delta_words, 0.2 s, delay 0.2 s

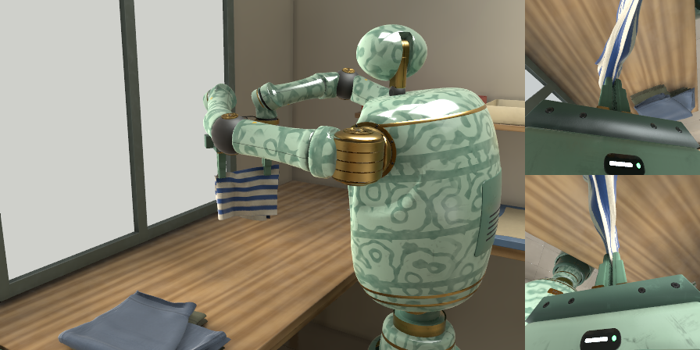R 10 390 1576, -1 100 0, -24 -1 97, 4. L -119 390 1545, 0 100 0, 24 0 -97, 4. Base. Camera 685, 0 25 97, 100 1 0

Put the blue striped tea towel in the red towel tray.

R up 36 tipaway 0 close 4 L left 1 up 37 tipaway 0 close 4 B500500500
